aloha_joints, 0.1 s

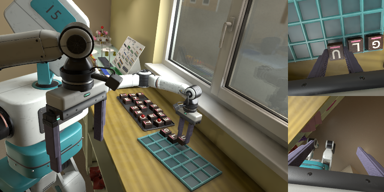R joints 155 28 -125 83 -37 102 -137, 401 -183 369, 0 0 -100, 0 -100 0, 128. L joints 87 67 -81 82 -92 96 -100, 483 464 67, 0 1 -100, -91 42 0, 44. Torso joints 276. Base. Camera 717 -503 726, -41 81 -42, 87 49 10
[1.523, 1.167, -1.421, 1.426, -1.610, 1.677, -1.751, 0.35, 2.710, 0.481, -2.185, 1.447, -0.638, 1.774, -2.399, 1.00, 0.276, 0.000, 0.000, 0.000]

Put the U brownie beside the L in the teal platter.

[1.511, 1.172, -1.420, 1.425, -1.607, 1.658, -1.757, 0.35, 2.710, 0.481, -2.185, 1.446, -0.638, 1.774, -2.399, 1.00, 0.276, 0.000, 0.000, 0.000]
